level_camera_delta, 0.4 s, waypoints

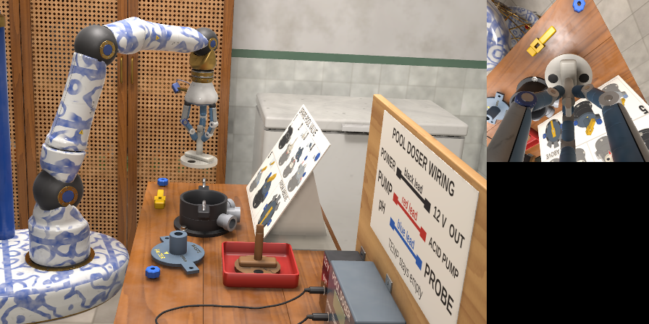R -92 474 1739, -1 100 1, 91 0 41, 13, tips 0 -14 147, 13 8 146, -12 8 147. Camera 1507, 2 30 95, 100 -6 0

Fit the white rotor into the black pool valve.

R512461411500466500487t500509496i488494494m512493494
